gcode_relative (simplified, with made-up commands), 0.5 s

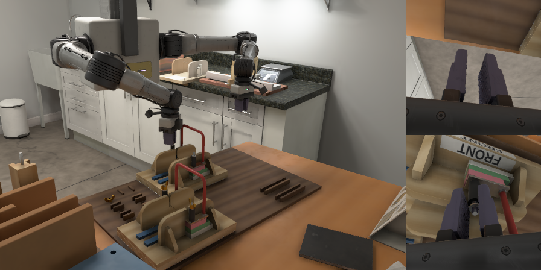R 332 46 155, 0 0 -100, -57 82 0, 15. L 378 374 251, 0 0 -100, 9 -100 0, 18. Base. Camera 1475 -659 698, -74 56 -36, 60 80 3

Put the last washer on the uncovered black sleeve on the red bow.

T1 G91 G1 X-0.3 Y-0.1 Z-5.3 A0.0 B0.0 C0.0 S29.8
